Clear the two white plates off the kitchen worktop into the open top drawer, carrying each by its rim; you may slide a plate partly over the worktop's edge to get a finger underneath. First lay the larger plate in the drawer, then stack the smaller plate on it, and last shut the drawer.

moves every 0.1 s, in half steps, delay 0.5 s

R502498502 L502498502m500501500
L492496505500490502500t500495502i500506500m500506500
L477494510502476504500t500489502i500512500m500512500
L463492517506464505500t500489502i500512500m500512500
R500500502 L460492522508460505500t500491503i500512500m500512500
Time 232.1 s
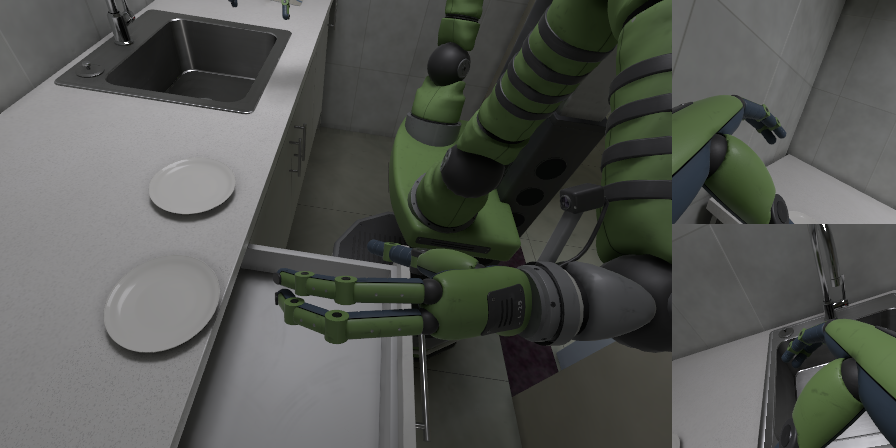C549 R464577475468563429408498540118t515472641i523610644m506610644e591517537 L508567294422542546562544565118t515527641i523390644m506390644e584514364

L460494520510460505500t500490500i500512500m500512500
L460498520512460503500i500512500m500512500
L460502520518462500500i500512500m500512500
L460504522522464498500t500495500i500512500m500512500
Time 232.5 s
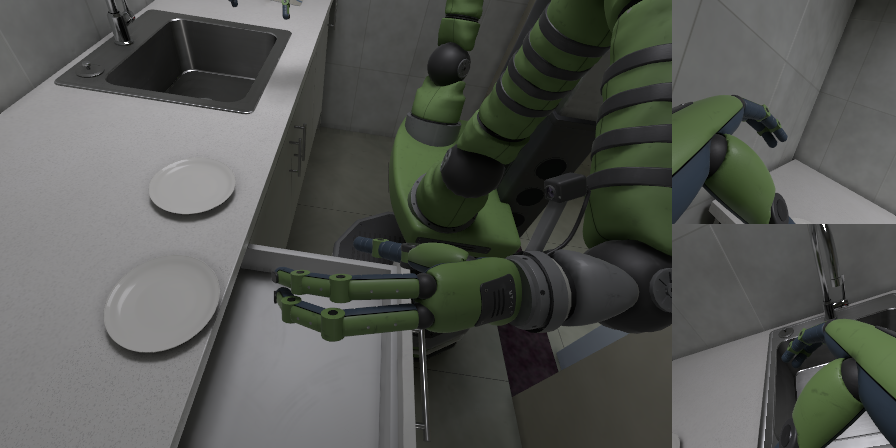C549 R464577475468563429408499540118t515472641i523610644m506610644e591517537 L505567295417540539555544571107t515520643i523399644m506398644e585513368

L460508522526466496500t500493499i500512500m500512500
L462512521527468492500t500491499i500512500m500512500
L466516521529472487500t500493501i500505500m500505500
L468518521531476485500t500491501i500505500m500505500
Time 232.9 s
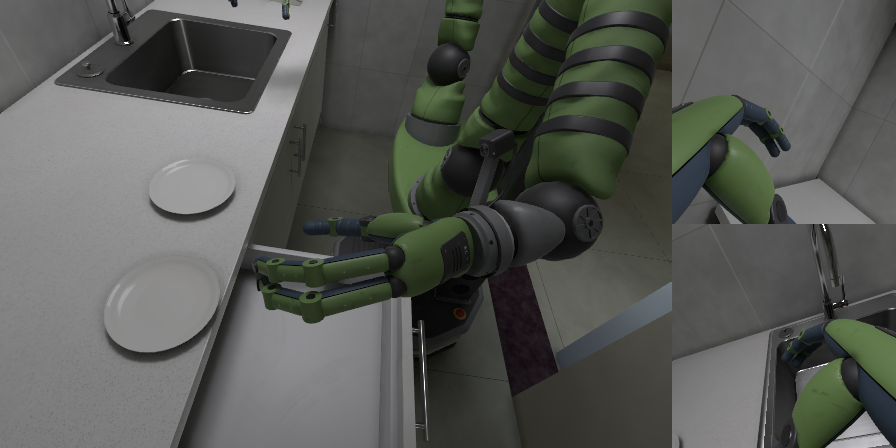C549 R464577475468563429408499540118t515472641i523610644m506610644e591517537 L497566297408535519533539586080t515508644i523413644m506413644e589512380

L470520519533480483500t500488502
L472522519532482479500t500489501
L475522516532482477500t500497500i500504499m500502499
L475524516530484475500t500486502i499511497m500506498
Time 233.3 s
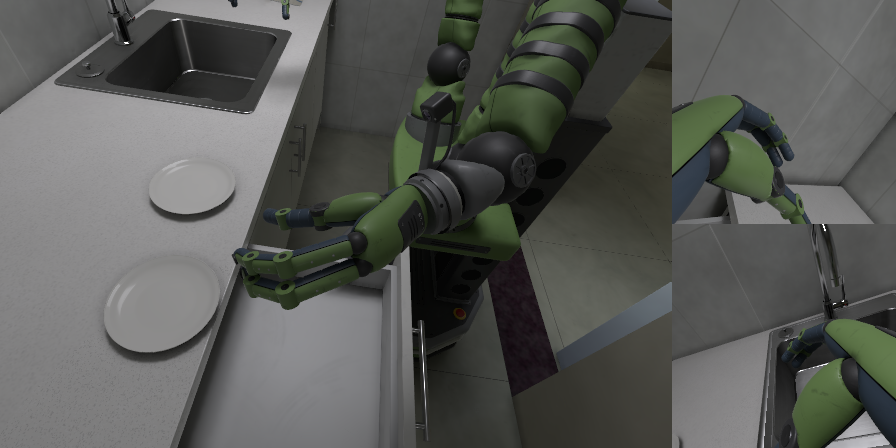C549 R464577475468563429408499540118t515472641i523610644m506610644e591517537 L489568300407537505514523596060t515503644i523428644m506428644e590512390

L477526514530484475500t500497500i500499500m501500500
L477528514530486473500t500490501i500503499m500502500
L477528514530486471500t500503499i501493502m500497501
L477530516529488469500
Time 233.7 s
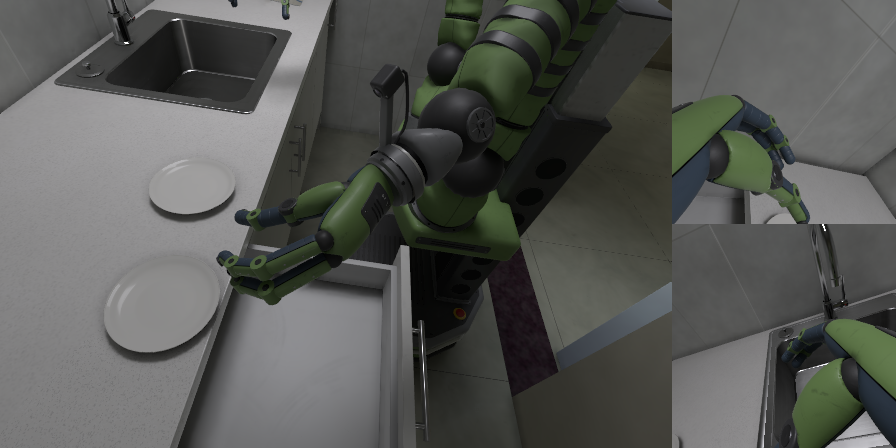C549 R464577475468563429408499540118t515472641i523610644m506610644e591517537 L483573304412547502503501600044t515490646i523432644m506431644e592512393

L477532518527488470500i500496501
L477534518525488468500
R502498500 L476536520523486466500
L476536520521486466500
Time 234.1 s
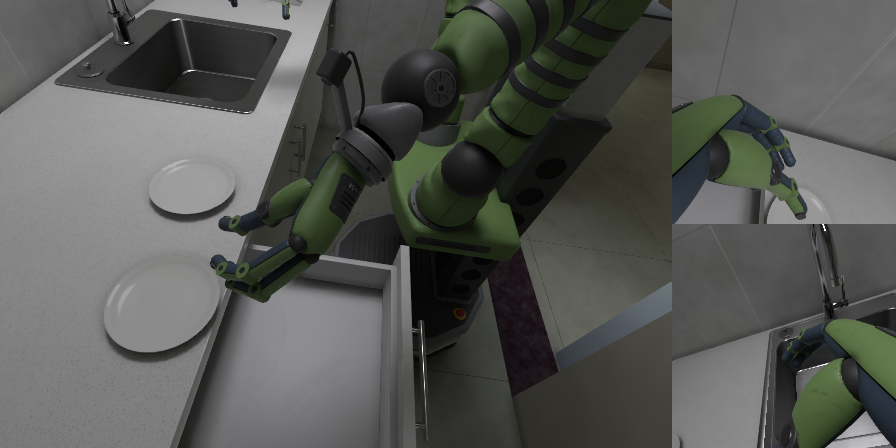C549 R464577475468563429408499540118t515472641i523610644m506610644e591517537 L479579306420560504491482598033t515483647i523436643m506434643e598513382

L474540522515484465500
L472542525509482465500
L468544529501478466500
L469542531489476471500
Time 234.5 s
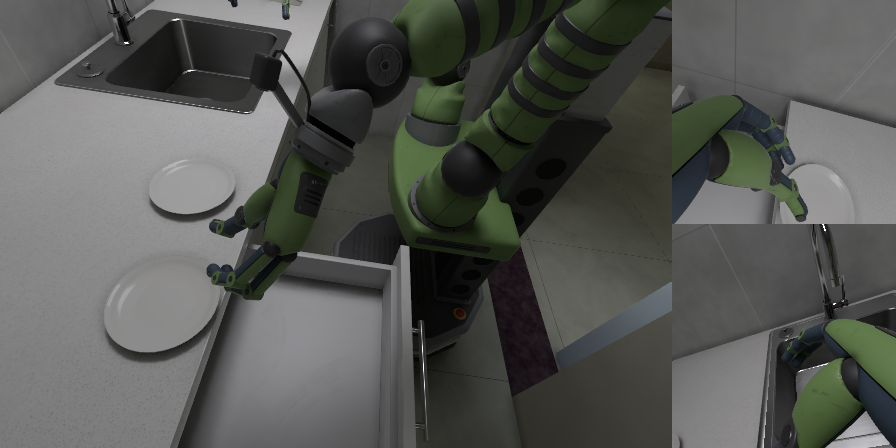C549 R464577475468563429408499540118t515472641i523610644m506610644e591517537 L475586310433573510478468592039t515486646i523432644m506432643e593513371

L471536531478474478500
L475530530471474486500
L472528523471478494500
L467534511474484498500
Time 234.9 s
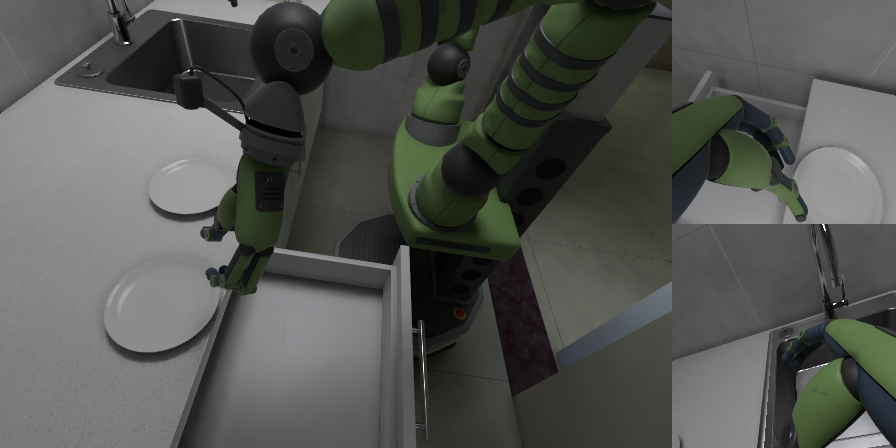C549 R464577475468563429408499540118t515472641i523610644m506610644e591517537 L471594314450586511461467586039t515486646i523432644m506432643e580515360

L466538499482490500500
L469538491
L479526488
hold
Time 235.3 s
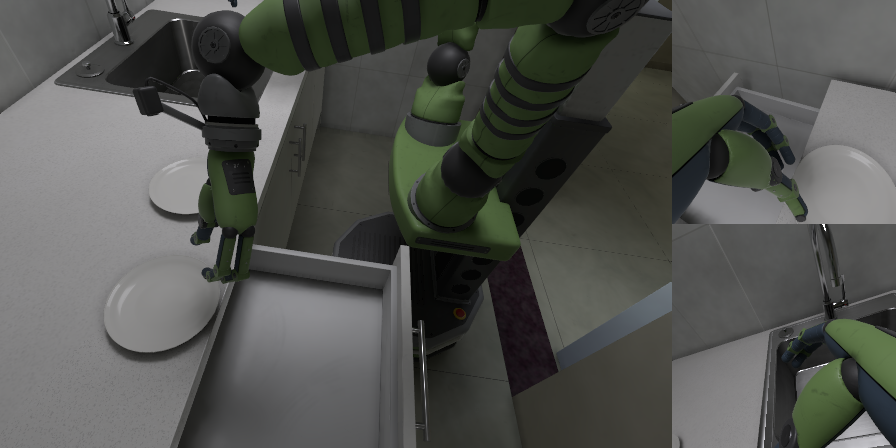C549 R464577475468563429408499540118t515472641i523610644m506610644e591517537 L466601319462592491443484581039t515486646i523432644m506432643e566520350

hold
hold
L502498502
hold
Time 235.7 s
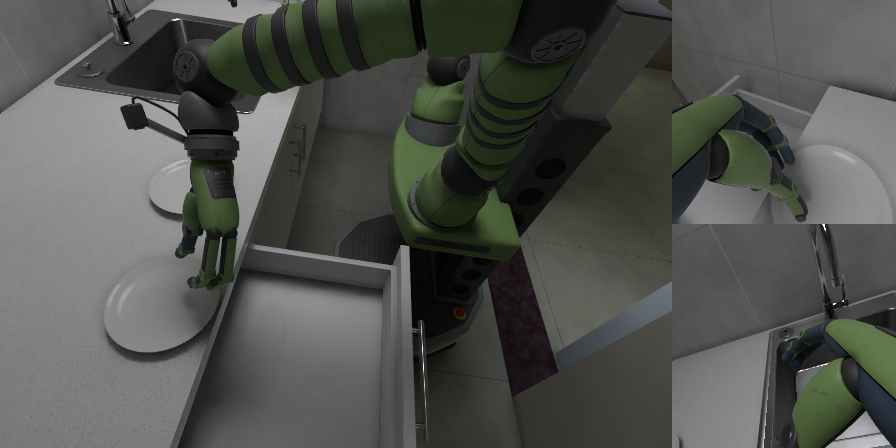C549 R464577475468563429408499540118t515472641i523610644m506610644e591517537 L459609318463591479438493578039t515486646i523432644m506432643e555525345

L502498502
L504496502
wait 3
L494514497
L487532493
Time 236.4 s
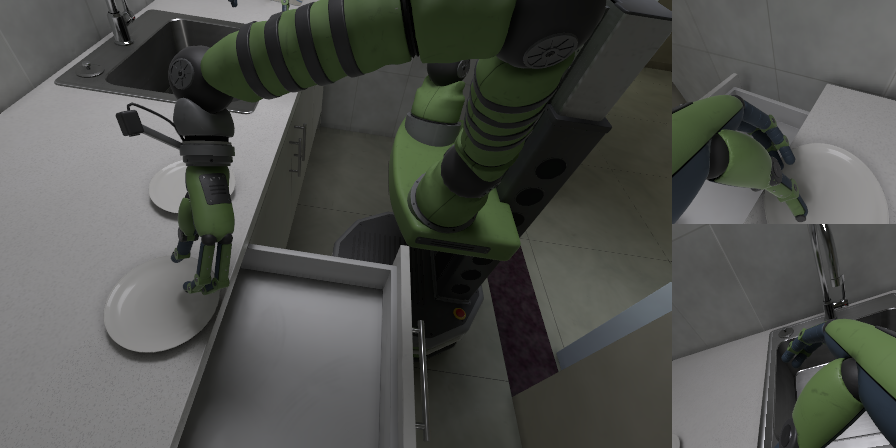C549 R464577475468563429408499540118t515472641i523610644m506610644e591517537 L458609317463591479438493578039t515486646i523432644m506432643e553526344

L481550490e468526475
L483556491
L489554493
L498544498
L502524502
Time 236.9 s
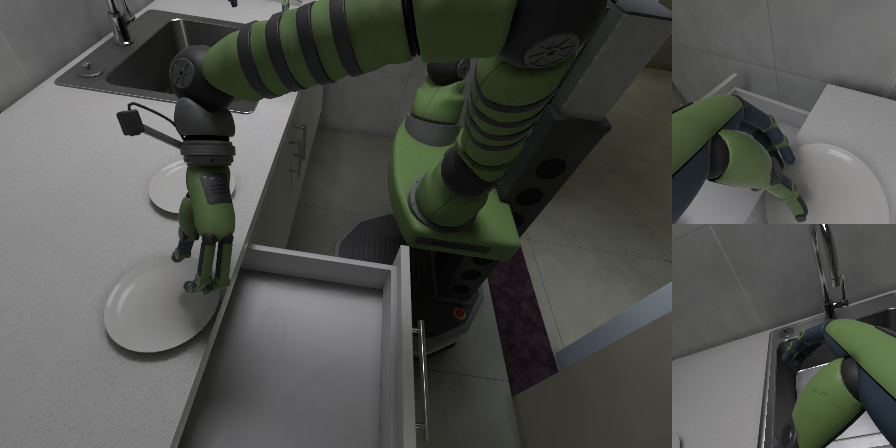C549 R464577475468563429408499540118t515472641i523610644m506610644e591517537 L458610317463591479438493578039t515486646i523432644m506432643e553526344

Lm500499501
hold
Lm499497502
Lm499497503
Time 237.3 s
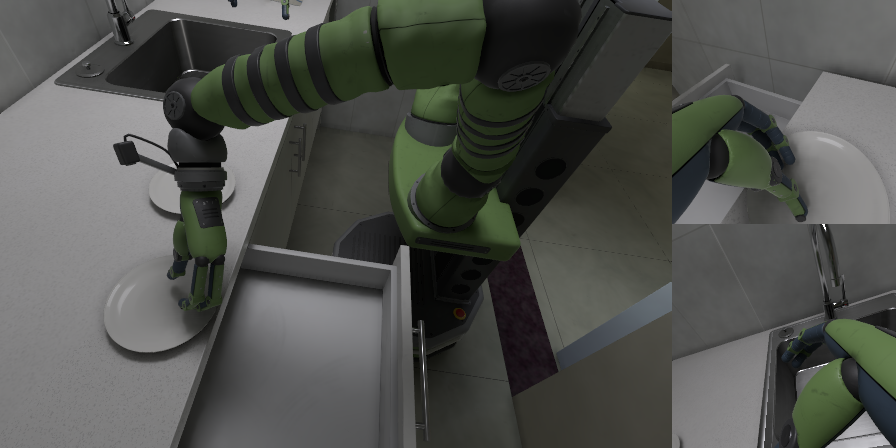C549 R464577475468563429408499540118t515472641i523610644m506610644e591517537 L455620315463591479438493578039t515486646i523432644m506432643e547531339

L504506500m499496503
L516504499
L530502497
L548502496m499494504
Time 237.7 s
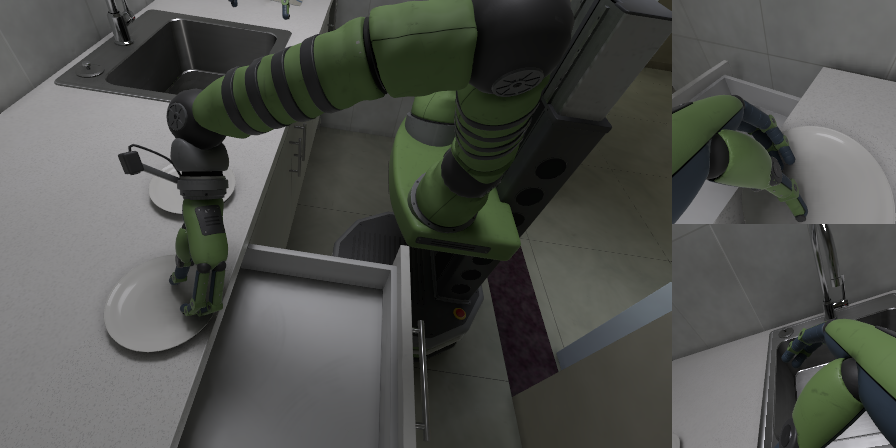C549 R464577475468563429408499540118t515472641i523610644m506610644e591517537 L455622315463591479438493578039t515486646i523432644m507433642e546532339

L556502493m500493504
L554502493m500493503
L544498494m500494502
L528482498
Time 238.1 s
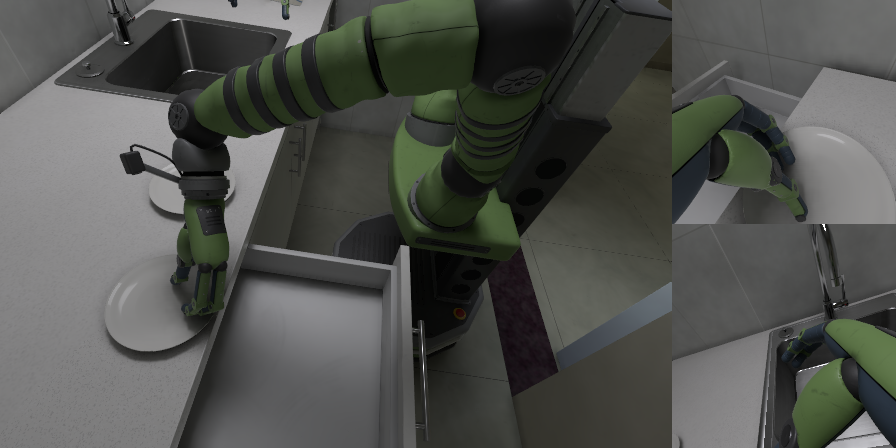C549 R464577475468563429408499540118t515472641i523610644m506610644e591517537 L456622315463591479438493579038t515486646i523432644m506435642e546531339

L516466499t499501500
L506468499
Lm500502499
Lm500504498
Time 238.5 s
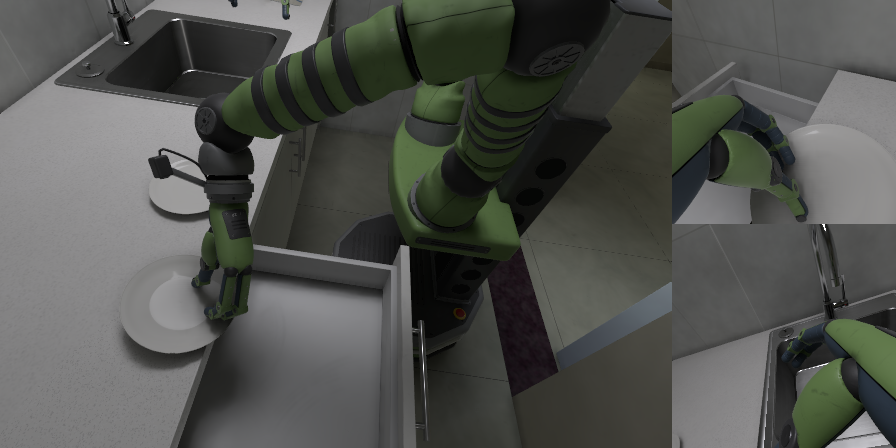C549 R464577475468563429408499540118t515472641i523610644m506610644e591517537 L465622314463590479439493579040t516486646i523432644m506432645e553527342

hold
hold
L508496501509488507500
L512494503515476515500
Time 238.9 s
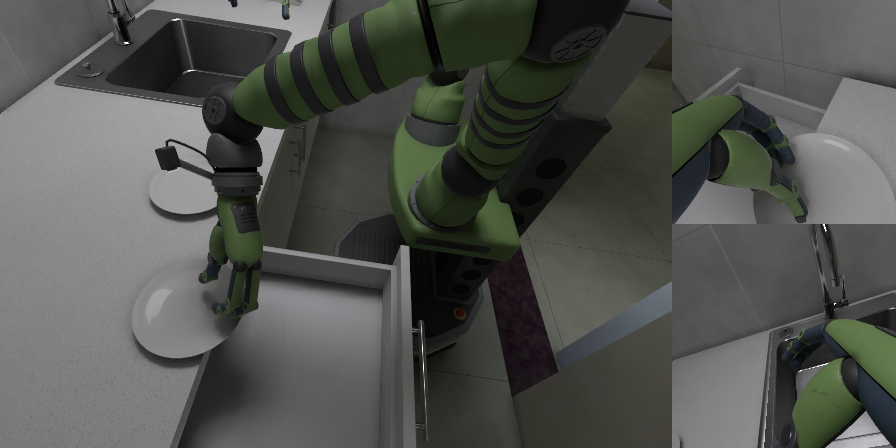C549 R464577475468563429408499540118t515472641i523610644m506610644e591517537 L467618314463591479438493578043t515487646i523432644m506427646e558525344

L516492505520468518500
L517492507522468520500
L515492507522468520500
L515492507522468520500
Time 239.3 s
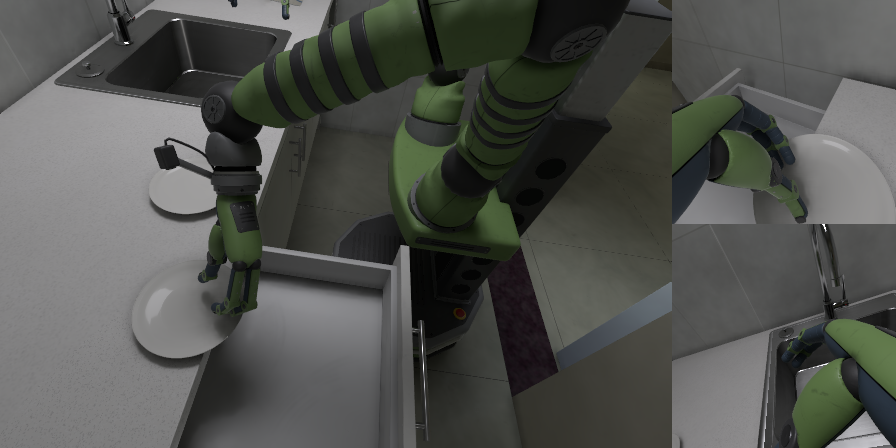C549 R464577475468563429408499540118t515472641i523610644m506610644e591517537 L467618314463591480438492578041t515487646i523432644m506431644e558525344

L514492505522468518500
L516492505522468518500
L516492505522468520500
L517492507522468520500
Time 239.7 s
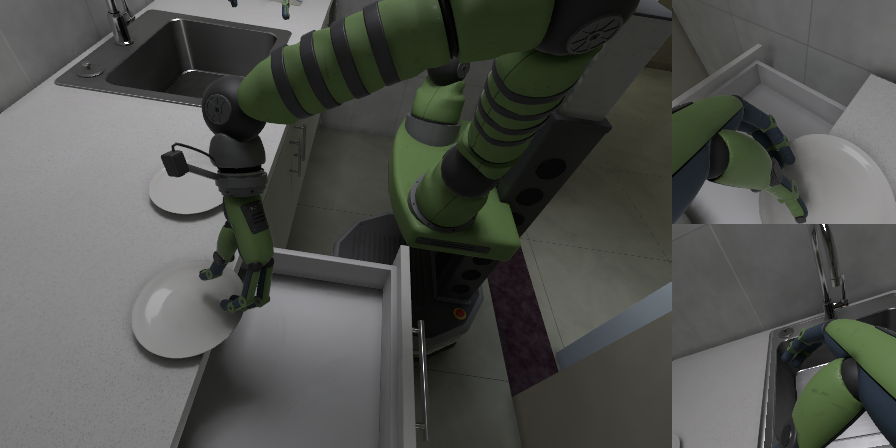C549 R464577475468563429408499540118t515472641i523610644m506610644e591517537 L469617315456588483426475563041t515487646i523432644m506431644e561523346

L519494506522468520500
L519496506522470518500
L524506504522470518500
L528516504522468518500
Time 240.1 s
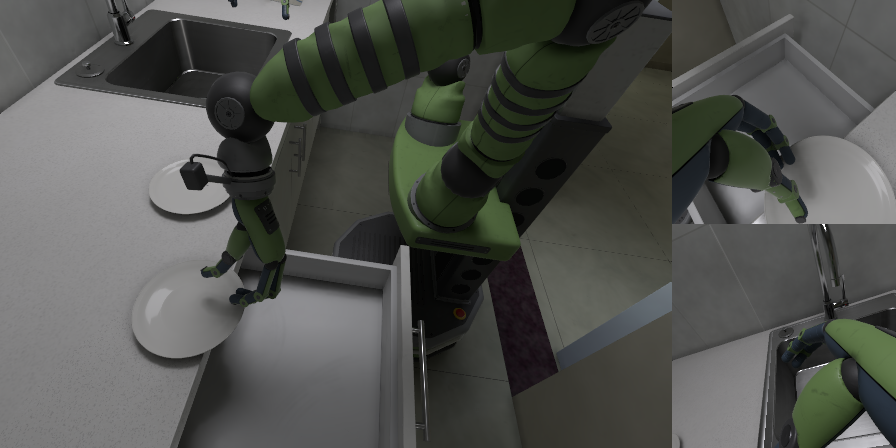C549 R464577475468563429408499540118t515472641i523610644m506610644e591517537 L471615316449584485419458541041t515487646i523432644m506431644e565521348

L530528501522468520500
L526536500520470520500
L511542493519472516500
L493542491515476515500
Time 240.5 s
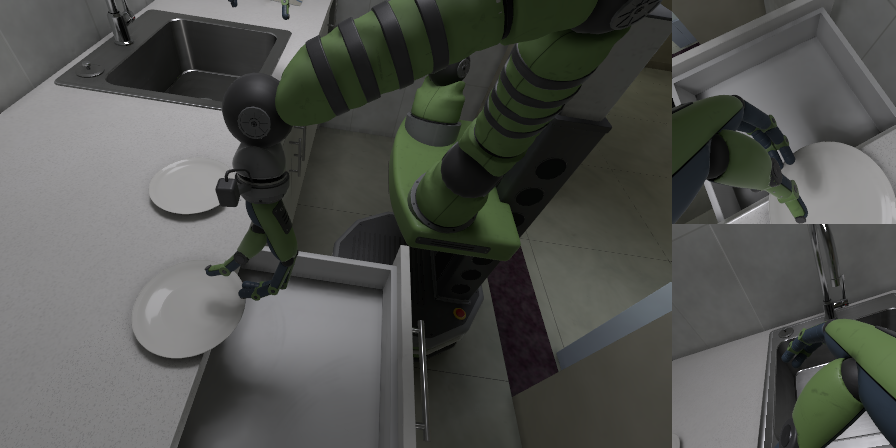C549 R464577475468563429408499540118t515472641i523610644m506610644e591517537 L474614317441579485419443518041t515487646i523432644m506431644e570519351

L477534488511484509500
L469520491506490505500
L477506494
hold
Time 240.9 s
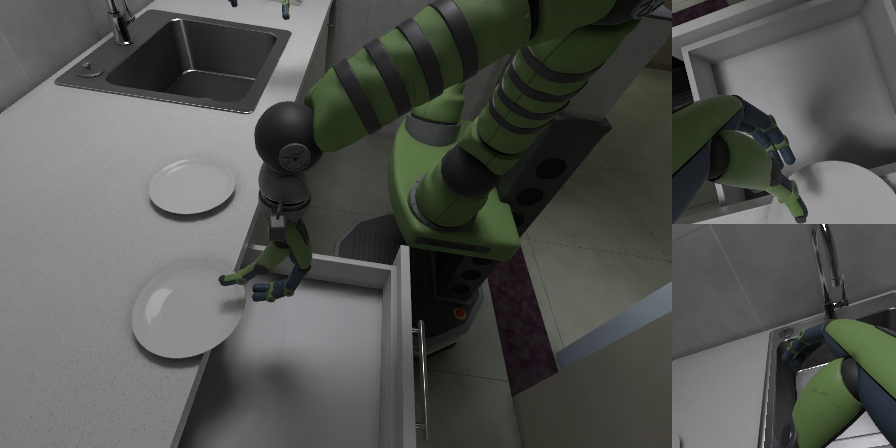C549 R464577475468563429408499540118t515472641i523610644m506610644e591517537 L478620317434573483426433493041t515487646i523432644m506431644e574518354

L500498500
hold
hold
Lt503481500i502510502m501512501
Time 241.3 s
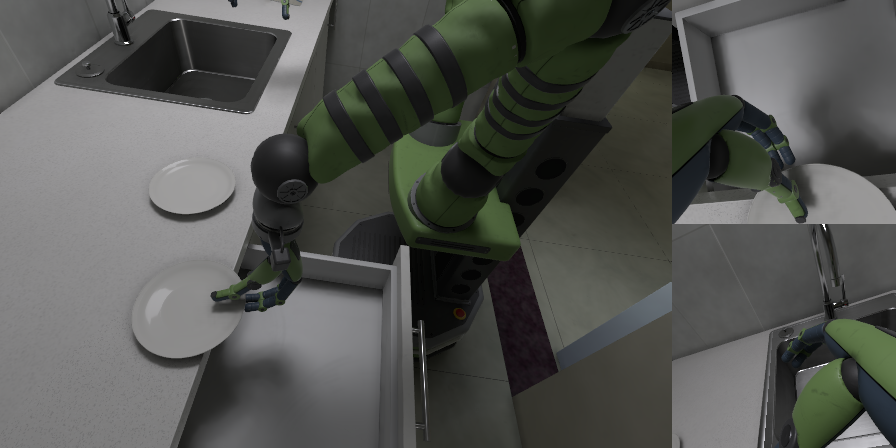C549 R464577475468563429408499540118t515472641i523610644m506610644e591517537 L474626315432571481431430481041t515487646i523432644m506431644e570520350

Lt504475500m501511502
Lt503478499i501510501m500512500
Lt502486499i498513498m499511498
Lt503481498
Lt503476497m500505499
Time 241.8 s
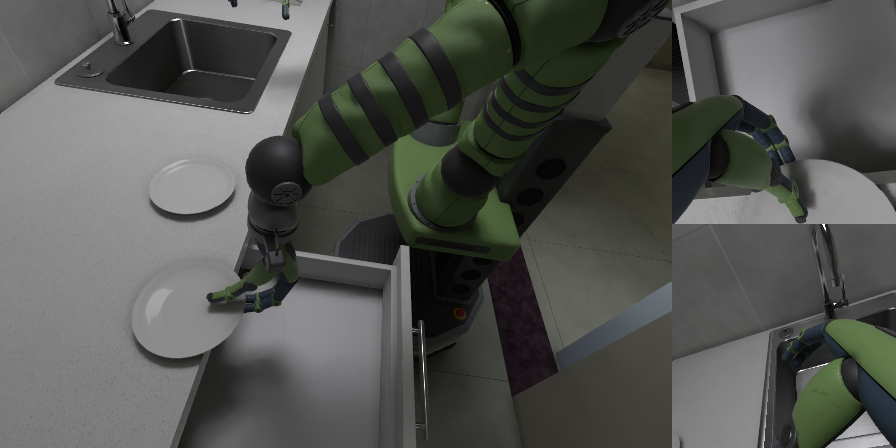C549 R464577475468563429408499540118t515472641i523610644m506610644e591517537 L473626314432571481432430481041t515487646i523432644m506431644e569520349

Lt504473495i500504499
Lt504472495i499506498m501504499
Lt504470495i498509497m500506498
Lt504471495i497513495m500508496
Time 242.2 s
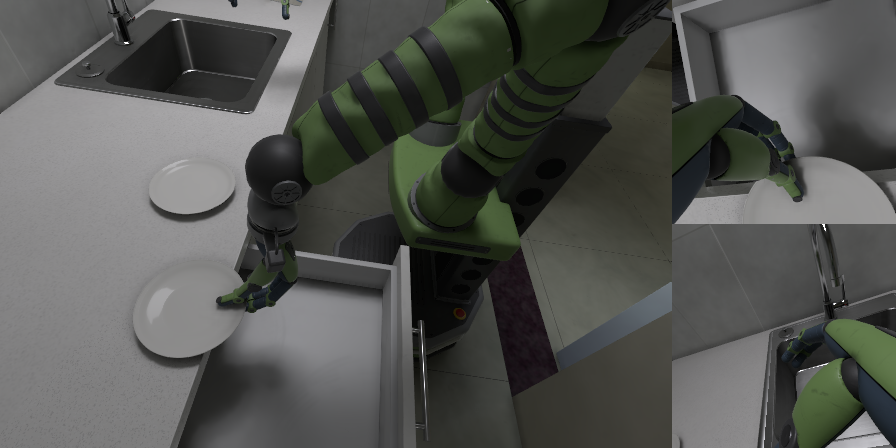C549 R464577475468563429408499540118t515472641i523610644m506610644e591517537 L473625314432571481432429481009t518468646i524444645m506445645e569520349

Lt504470495i496516494m499510495
Li496518491m499512493
hold
L504500500
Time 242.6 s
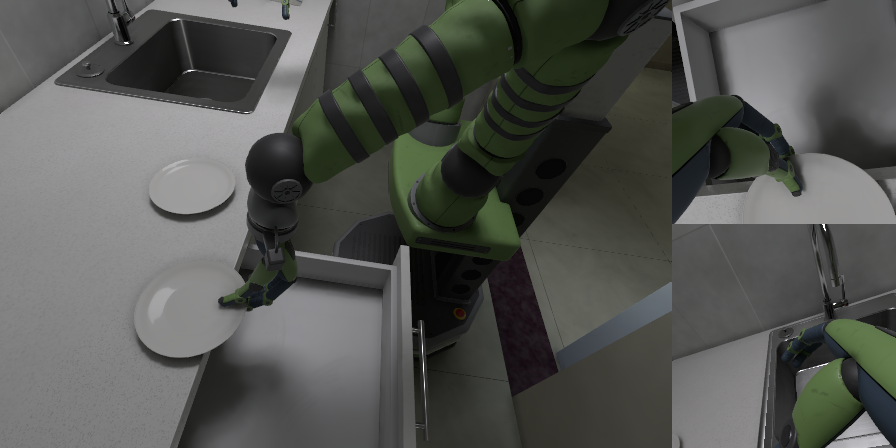C549 R464577475468563429408499540118t515472641i523610644m506610644e591517537 L472625315432570481432429481000t519463646i524448645m507447645e569520349

L508484499t500496500i498502499m499501500
L512466499t500493500i497503498m499502499
L524452500502496500500t501491499i496506496m499503498
L540450501502490500500t502487499i497508495m499504497
L564466500500480498500t502486498i498512494m499506496
L584484501500470498500t502485497i499516493m500506496
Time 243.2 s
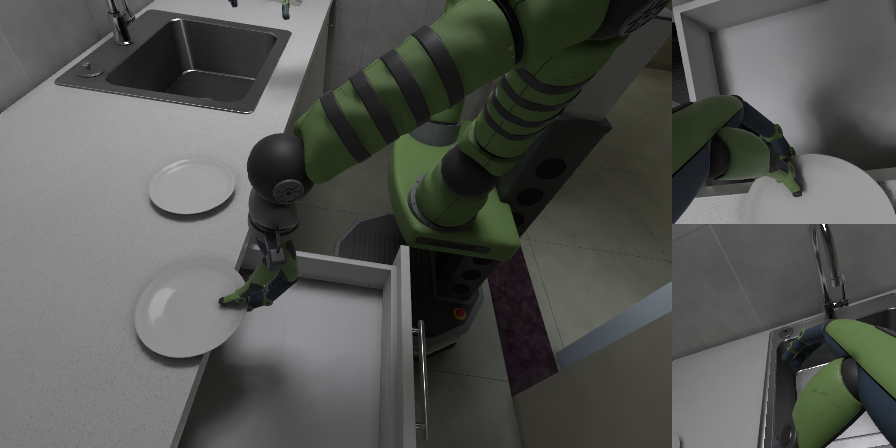C549 R464577475468563429408499540118t515472641i523610644m506610644e591517537 L473625314432570481432429481000t519464646i525450645m507449644e569520349

L598498499502464498500
L602506499502460498500e554488543
L594524500502464496500t499498500i499505499m501500501
L576542501502470498500t499496501i498508499
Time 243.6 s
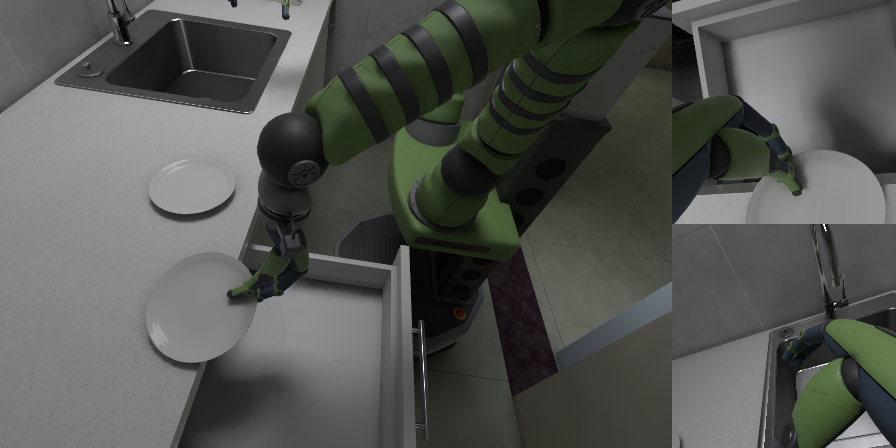C549 R464577475468563429408499540118t515472641i523610644m506610644e591517537 L478617314433571479433429478000t519463646i522447645m505449644e574518354

L548568500502480498500t500495501i497511497m501502501
L524590500500488498500t500491501i496514495m500504500
L506602501t501489499i496516492m500506498
L498598502t502486498i497516492m499506497
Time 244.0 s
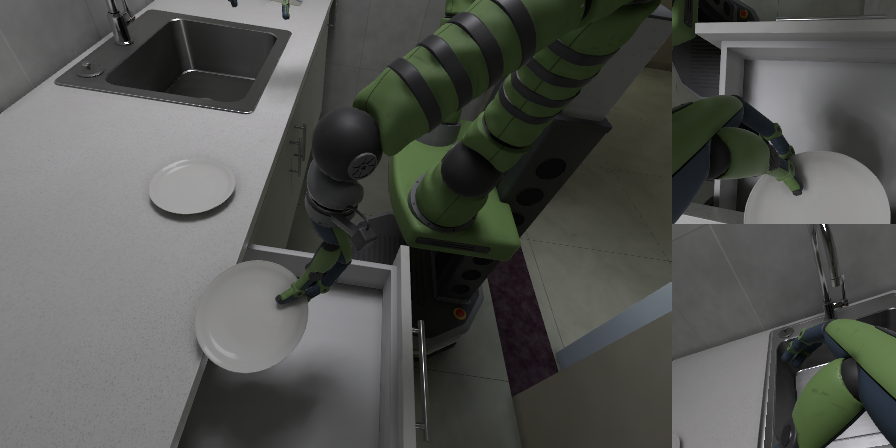C549 R464577475468563429408499540118t515472641i523610644m506610644e591517537 L496618313441572464438431462000t520463646i524448644m506450643e583515363

L498576502
L498554502
L500526502t500495498i499501498m500500498
L500508502t501492497i498502497m500500497
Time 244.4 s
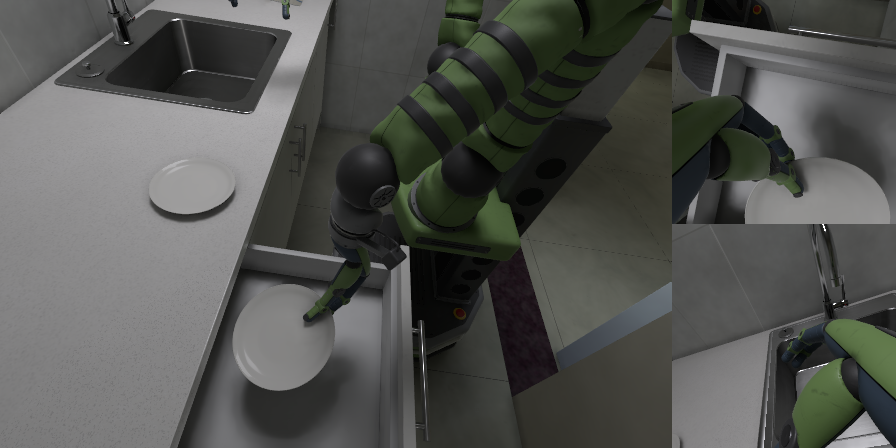C549 R464577475468563429408499540118t515472641i523610644m506610644e591517537 L505632313447573458442432454000t519465648i523450645m507449646e584515362

Lt502487496m499500496
Lt502486497i498508495m499502496
L502498502500500502500t501489498i497515494m499505497
Lt500493499i497518493m500509498
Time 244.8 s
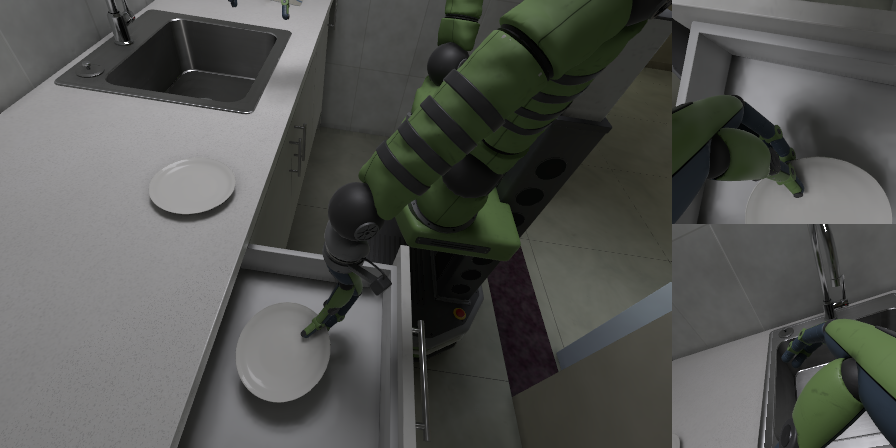C549 R464577475468563429408499540118t515472641i523610644m506610644e591517537 L504646313447573458442432454000t519465647i524451645m506450645e575518353

hold
L502500500500500500500
L496514500505500492500
L492530503511500485500
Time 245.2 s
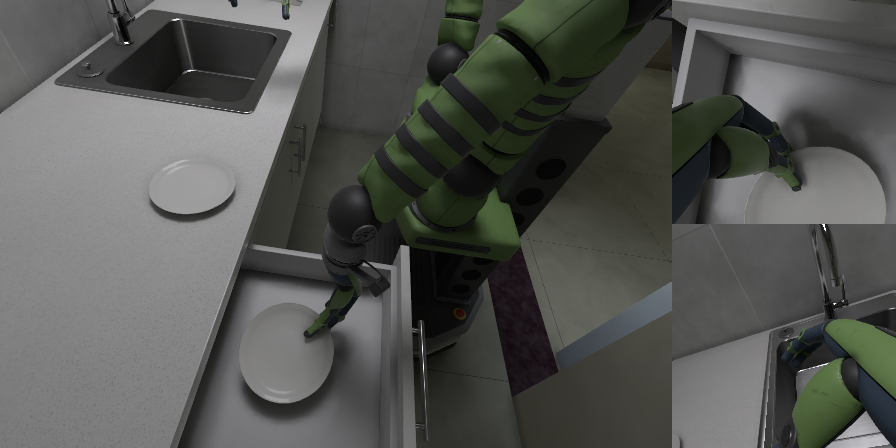C549 R464577475468563429408499540118t515472641i523610644m506610644e591517537 L504646313447573458442432454000t520459645i524444645m506446643e575518352

L490542503513500483500
L492542503511500487500
L498536502
L500528502
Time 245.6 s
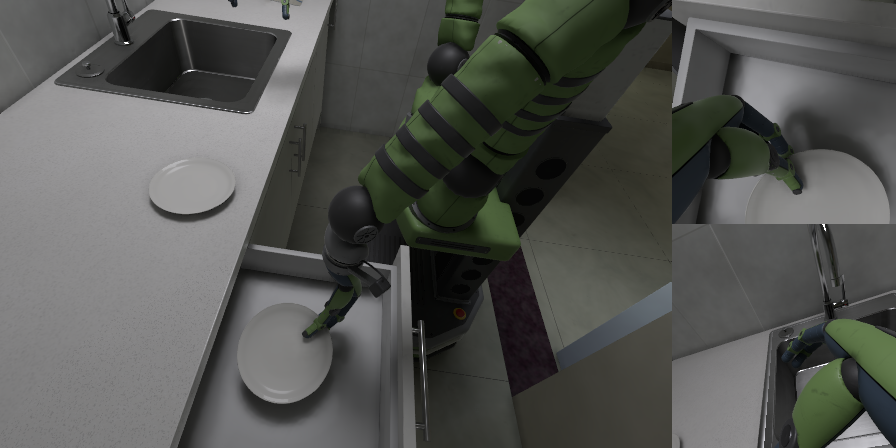C549 R464577475468563429408499540118t515472641i523610644m506610644e591517537 L504647313447574458443432454000t520463645i523448644m506450643e575518352

L502518502
Lt499497501m500502499
L502502500t499496501m500504498
Lt500493501m500505497
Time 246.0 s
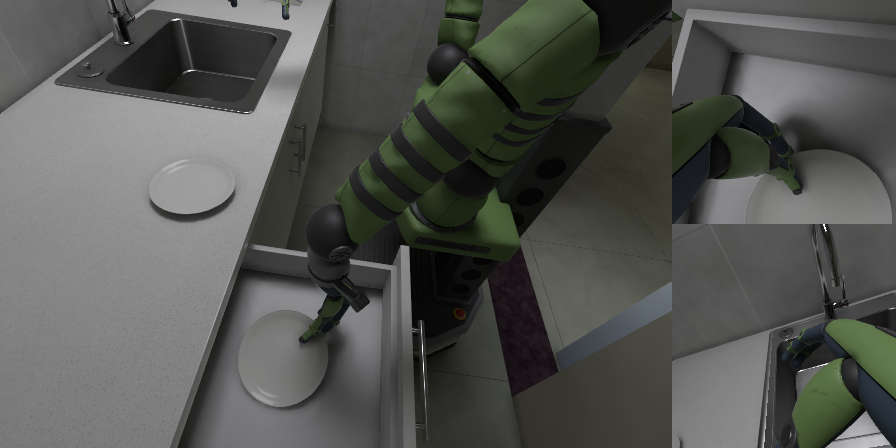C549 R464577475468563429408499540118t515472641i523610644m506610644e591517537 L502655314455581464436442449000t520463646i523448644m506449644e567522345

L502500500t501487500m500506497
L502500500502500498500t501488500i498509496m500504498
L500496500t500496500i499503499m500501500
L500490500t500501500i500500499m500499500
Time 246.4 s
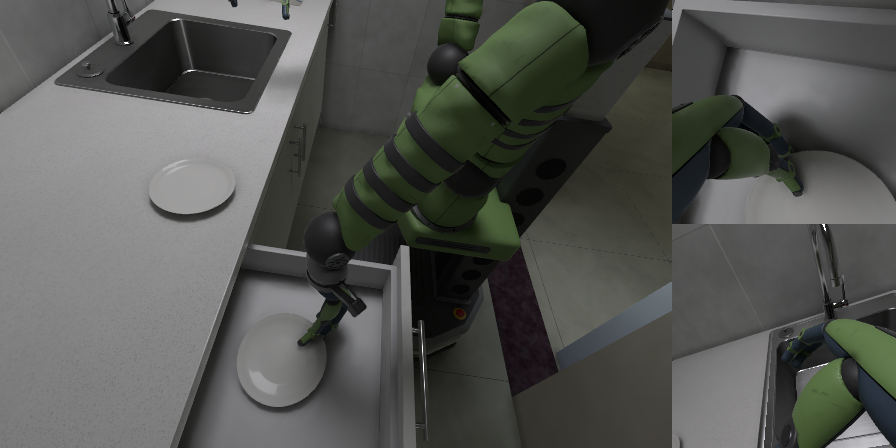C549 R464577475468563429408499540118t515472641i523610644m506610644e591517537 L502658314455581464436442449002t519466646i523450644m506449645e565524342

L502486500t500502499i500500499
L504488502t500503500i500499499m500498499
L511492509t500503500i500498500m500498500
L517494515t499507501i500494500m500494500
L519492516t498512500i500488499m500490499
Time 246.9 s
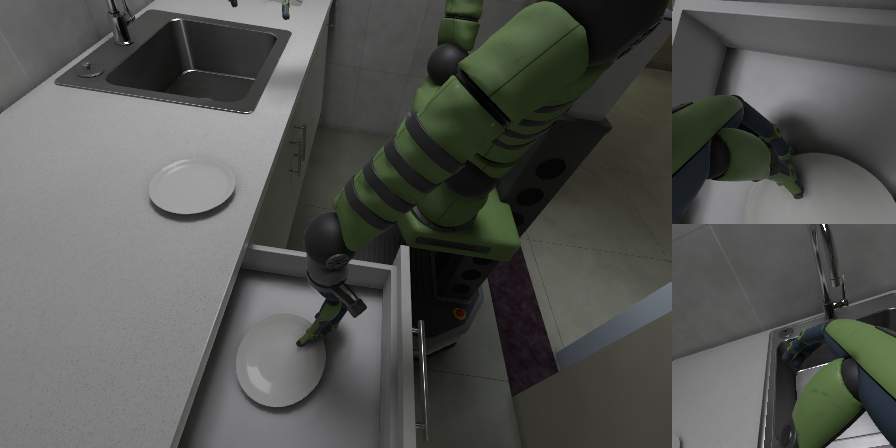C549 R464577475468563429408499540118t515472641i523610644m506610644e591517537 L502658314455582464436442449003t519466647i523449645m506449645e565524342

L519484512t497516499i500482498m500486499
L513464509i499483498
L508446505i500494500m500494500
L502454504i500502501
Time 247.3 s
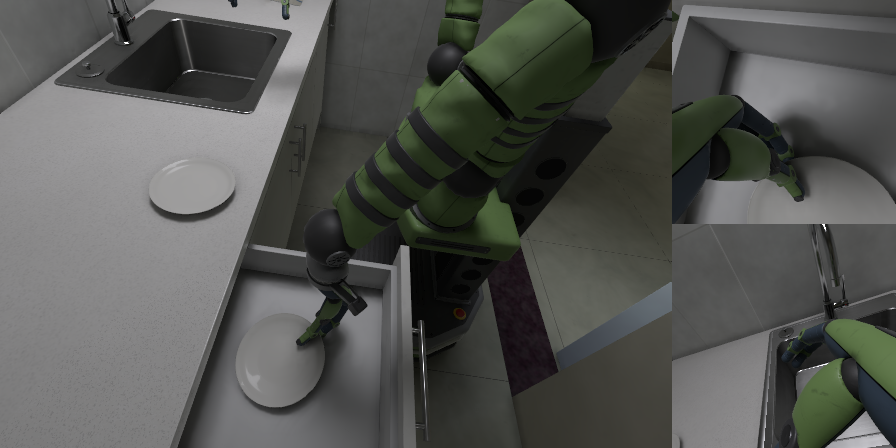C549 R464577475468563429408499540118t515472641i523610644m506610644e591517537 L503656314455582464436443449008t519470647i523447644m506446644e566523343

L502476502t499501500m499500500
Lt499501500m500501500
hold
hold
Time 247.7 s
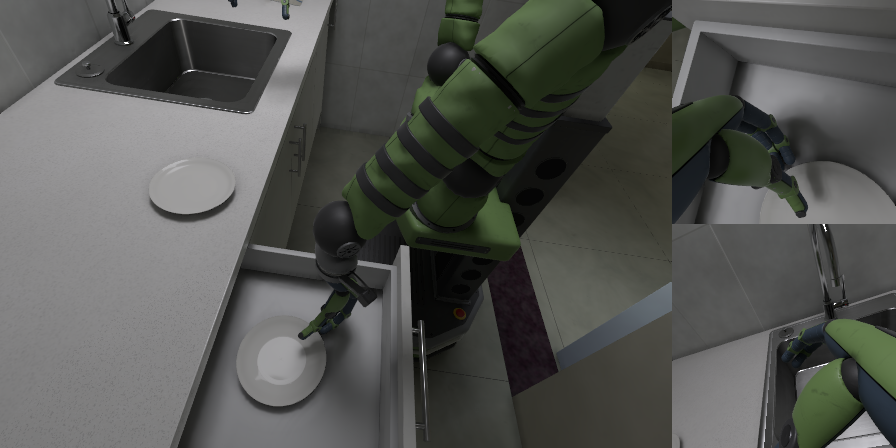C549 R464577475468563429408499540118t515472641i523610644m506610644e591517537 L506653317455582464436443449039t516484647i523429643m506433644e569521347

L502478502
L502454500
L502420500
L500398500
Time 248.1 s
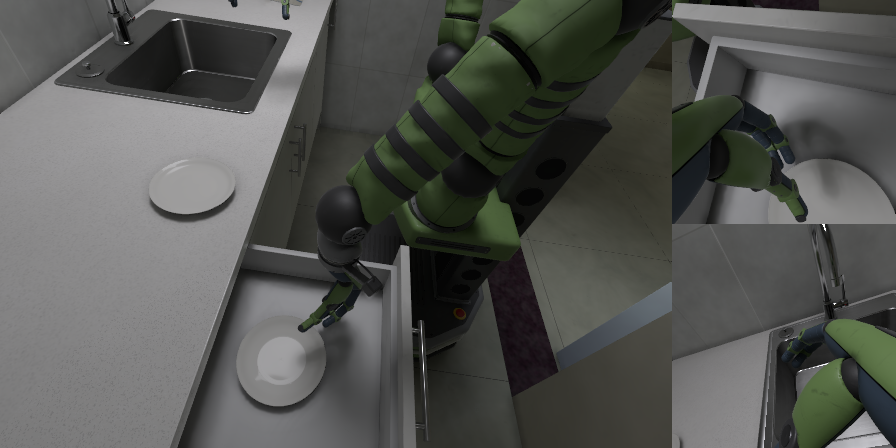C549 R464577475468563429408499540118t515472641i523610644m506610644e591517537 L506648317455582464436443449040t515487646i523431644m506432644e573519350

L498382502
L497378506500502500500e555490537
L484390519500508498500
L465408535498516496500
L443438555497526494500
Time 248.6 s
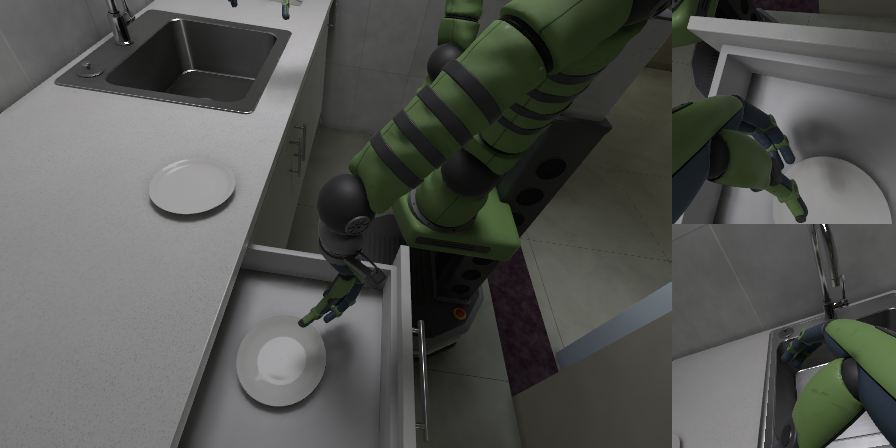C549 R464577475468563429408499540118t515472641i523610644m506610644e591517537 L506640317455582464436443449040t515487646i523431644m506432644e577517354

L426464571495534492500
L417484582495538490500
L413492584495538490500
L413492586495538490500
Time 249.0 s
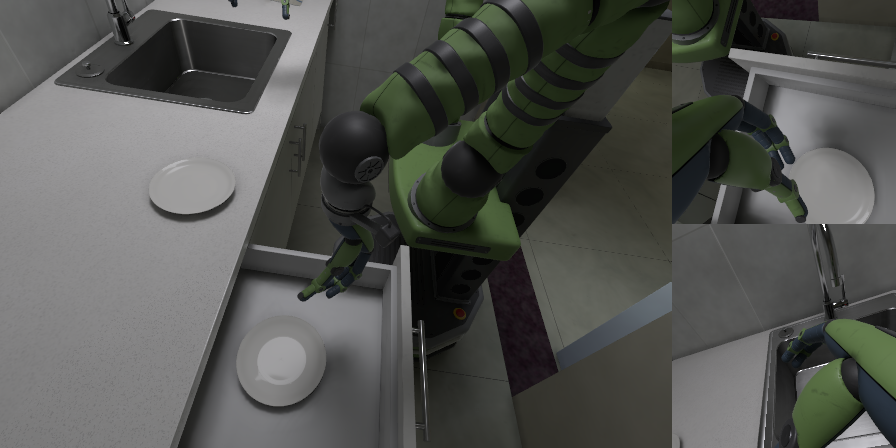C549 R464577475468563429408499540118t515472641i523610644m506610644e591517537 L505618318455582465435443450040t515487646i523431644m506432644e587515362

L413494586495540490500
L411494586495540490500
L411494586497540490500
L411492586497540490500
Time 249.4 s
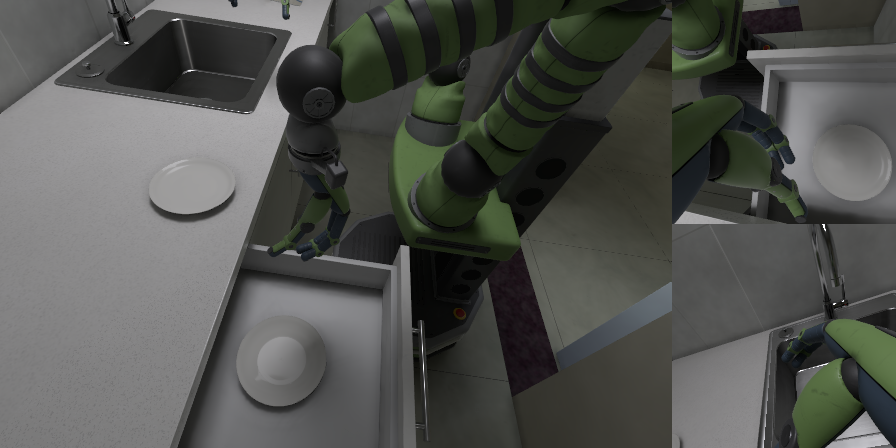C549 R464577475468563429408499540118t515472641i523610644m506610644e591517537 L492610331453584472423446466040t515487646i523431644m506432644e582515359

L413492586495540490500
L415494584495538490500
L421494579495536492500
L437494564497528494500
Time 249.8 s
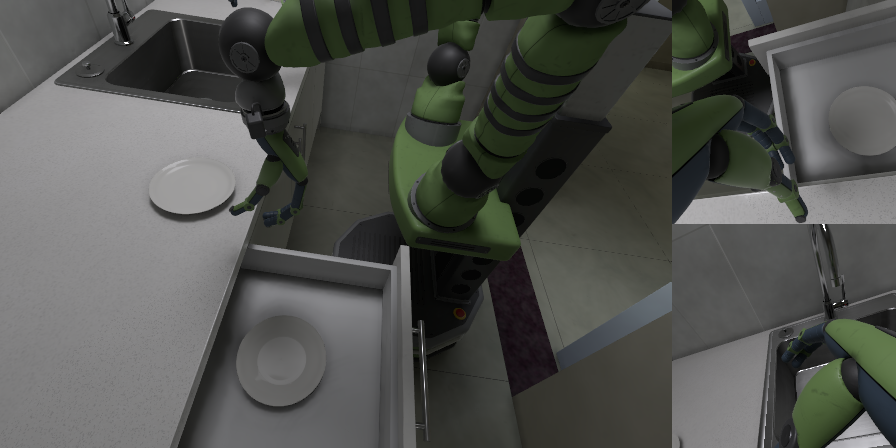C549 R464577475468563429408499540118t515472641i523610644m506610644e591517537 L476609347453586481414451488040t515487646i523431644m506432644e567519352

L456496544498520496500
L476496522
L493498509500504500500
L500498502
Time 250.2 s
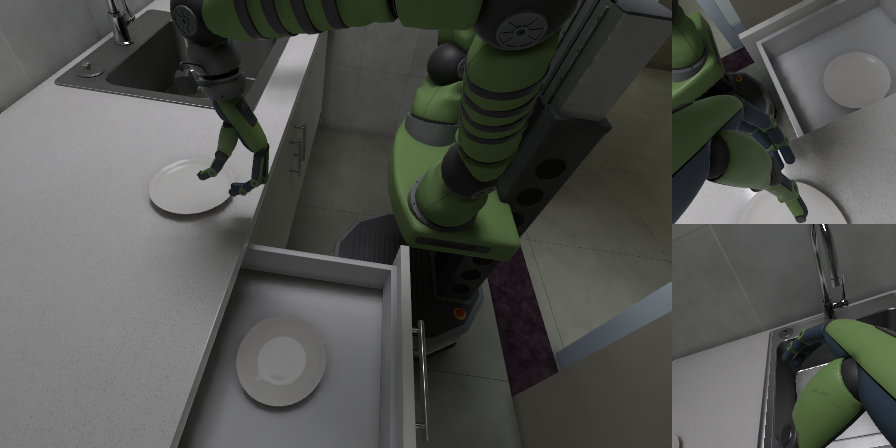C549 R464577475468563429408499540118t515472641i523610644m506610644e591517537 L459608364456589491410457512040t515487646i523431644m506432644e547526350

hold
hold
hold
hold
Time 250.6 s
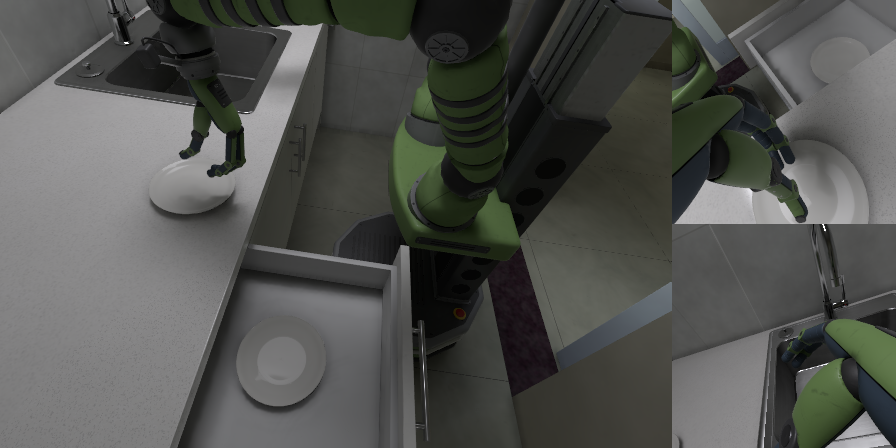C549 R464577475468563429408499540118t515472641i523610644m506610644e591517537 L449608373459591496412461526040t515487646i523431644m506432644e535531352

hold
hold
L502498498
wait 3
L496514500
L488532501
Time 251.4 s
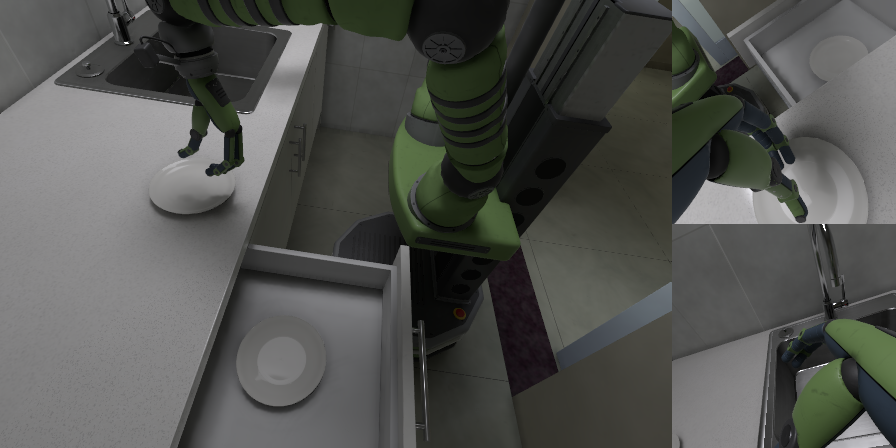C549 R464577475468563429408499540118t515472641i523610644m506610644e591517537 L449608374458591496412461526040t515487646i523431644m506432644e535531352

L482550500
L484554499
L490552499
L500542500
L518524498
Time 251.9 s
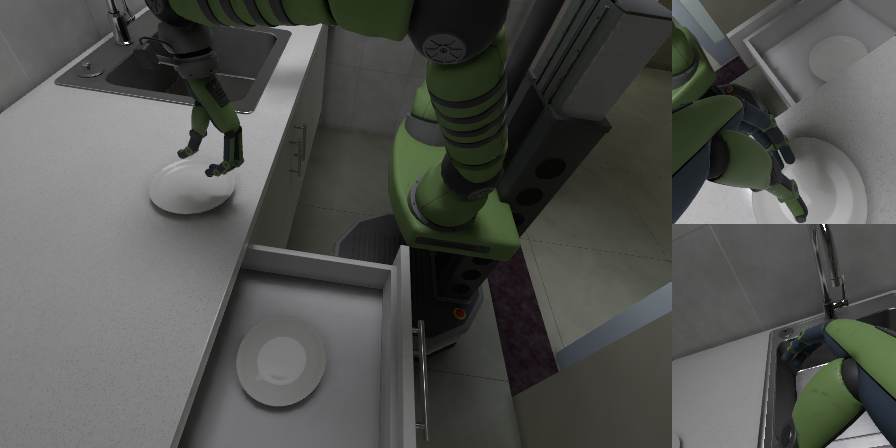C549 R464577475468563429408499540118t515472641i523610644m506610644e591517537 L448608373458591496412460526040t515487646i523431644m506432644e535531352

L540508497e527488488
L564504492m500496501
L580502491m500494502
L587502490
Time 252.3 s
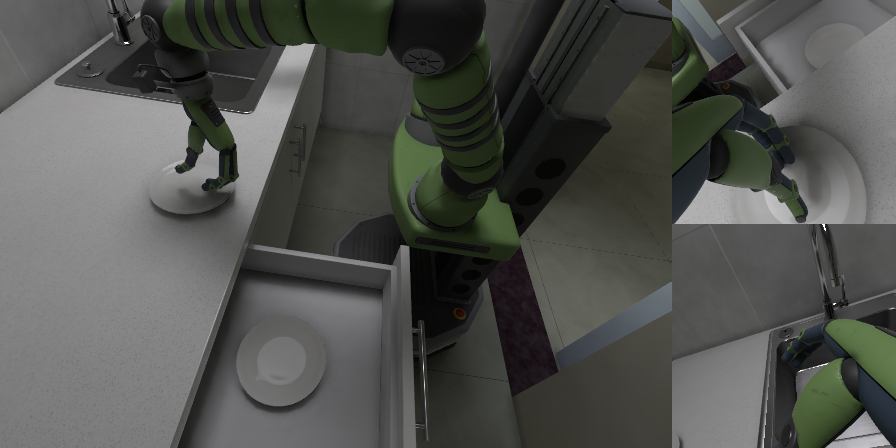C549 R464577475468563429408499540118t515472641i523610644m506610644e591517537 L445618373458591496412461526040t515487646i523431644m506432644e530534351

L586502491m499492502
L574502492i500499501m499491502
L556500493m499490503
L534484497i500499501m500490503
